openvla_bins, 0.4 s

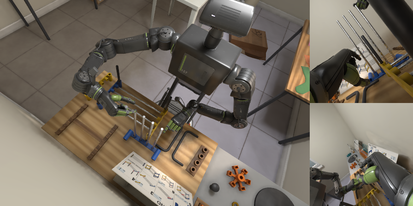R -93 13 675, 86 5 50, 20 88 -43, 10, tips 15 31 124, 14 68 127, 7 43 74, -10 40 66, -22 39 59. L 72 161 961, -59 76 27, 36 -5 93, 50, tips 15 -3 124, 15 -91 125, 7 -44 74, -10 -41 66, -21 -39 59. Base. Camera 1037, 11 -45 -89

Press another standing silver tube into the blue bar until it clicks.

152 140 118 128 128 128 20 128 128 128 133 123 127 128 128 128 128 128 128 128 128 128 128 128 128 128 128 128 131 128 128 128 128 128 128 128 128 128 128 128 128 128 128 128 128 128 128
